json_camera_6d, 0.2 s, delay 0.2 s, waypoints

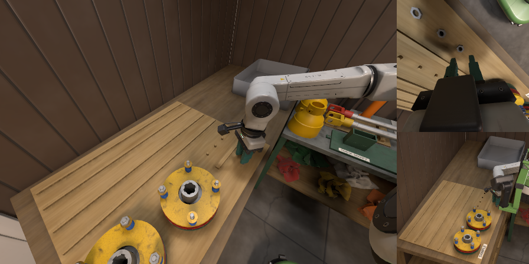R 157 86 524, -1 72 69, 22 68 -70, 28. Base. Camera 1312, 0 -72 -70
{"arm": {"position": [0.157, 0.086, 0.524], "rotation": [0.975, -0.149, 0.164, 0.222, 0.677, -0.702], "gripper": 0.028}, "base": [0.000, 0.000, 0.000]}

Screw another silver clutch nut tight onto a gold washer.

{"arm": {"position": [0.171, 0.085, 0.535], "rotation": [0.934, -0.244, 0.260, 0.356, 0.649, -0.672], "gripper": 0.028}, "base": [0.000, 0.000, 0.000]}
